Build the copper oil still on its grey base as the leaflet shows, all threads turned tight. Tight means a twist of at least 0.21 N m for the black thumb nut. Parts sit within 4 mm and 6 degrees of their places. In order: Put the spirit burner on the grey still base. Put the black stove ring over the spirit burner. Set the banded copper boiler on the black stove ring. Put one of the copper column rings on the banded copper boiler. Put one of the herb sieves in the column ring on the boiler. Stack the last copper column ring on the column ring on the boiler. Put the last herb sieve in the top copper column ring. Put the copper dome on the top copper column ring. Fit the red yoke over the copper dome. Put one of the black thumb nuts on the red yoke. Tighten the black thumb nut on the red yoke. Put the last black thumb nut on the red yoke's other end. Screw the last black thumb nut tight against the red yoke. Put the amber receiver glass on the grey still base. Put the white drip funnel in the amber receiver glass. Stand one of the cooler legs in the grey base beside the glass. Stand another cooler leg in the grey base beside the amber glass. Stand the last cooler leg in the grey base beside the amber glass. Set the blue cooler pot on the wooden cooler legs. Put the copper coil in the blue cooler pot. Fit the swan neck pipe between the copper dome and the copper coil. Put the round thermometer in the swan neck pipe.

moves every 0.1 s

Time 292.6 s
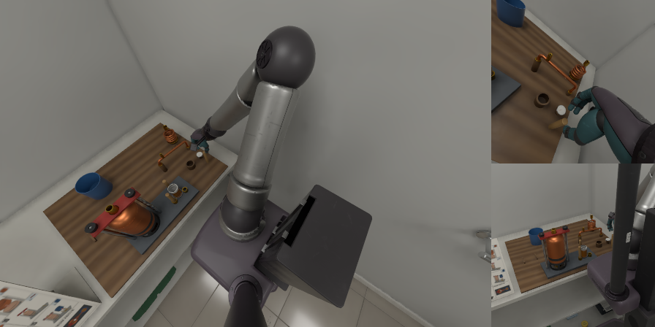C559 R449665367500600499419500558031t515524624i523570625m506570625r490540566l478539560e517543325

hold
R500500499
hold
hold
R500515499t500505500i500496500m500495500
R500529499
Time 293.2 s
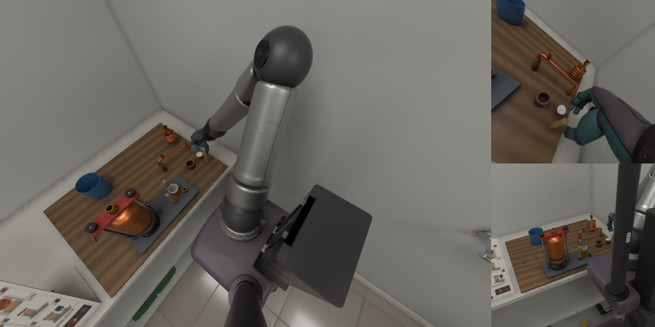C559 R449666367500600500419500558029t515525625i523569625m506569625r490540566l478539560e516543326

R500531499t500505500i500496500m500495500
R500521500t500505500i500496500m500495500
Rt500504500i500496500m500495500
R500501499t500505500i500496500m500495500
Rt500505500i500496500m500495500
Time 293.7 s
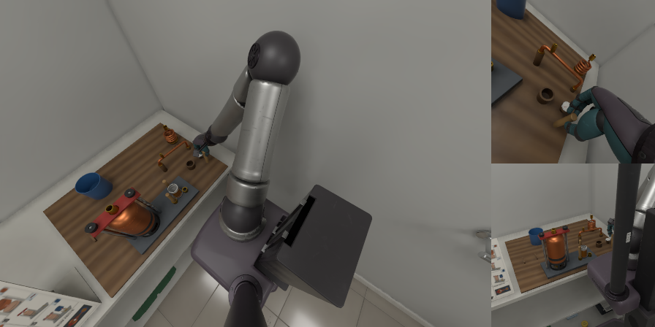C559 R449674367500600500419500558013t515533625i523562625m506560626r490540566l478539560e514547333

Rt500505500i500496500m500495500
Rt500500499i500496500m500500499
Rt500500499
Rt500507498i500499499m500496498
Rt501512497i499498499m500494498r500500497l501500497
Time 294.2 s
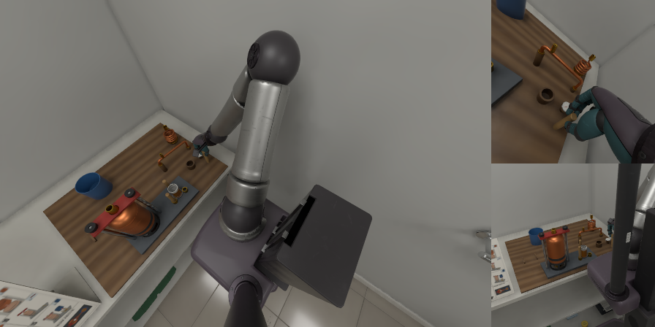C559 R448674367500600500419500558010t515533624i524558625m506558625r490540566l478539560e513547332

hold
Ri499497499r500500497
Rt500509498i499496499m500494498r500500497l501500497
hold
R500498499r500500497l500500498
